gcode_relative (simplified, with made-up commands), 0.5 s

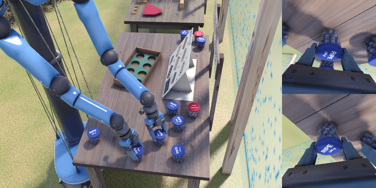R 649 34 60, 39 16 -91, -39 92 -1, 66. L 656 187 62, 42 -5 -91, 12 99 -1, 66. Base. Camera 1321 -445 1304, -55 44 -71, 67 74 -7

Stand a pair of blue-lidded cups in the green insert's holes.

T1 G91 G1 X-5.1 Y1.6 Z38.7 A0.1 B0.1 C-0.3 S60.2
T2 G91 G1 X-4.4 Y1.1 Z38.4 A0.0 B0.1 C0.2 S60.5
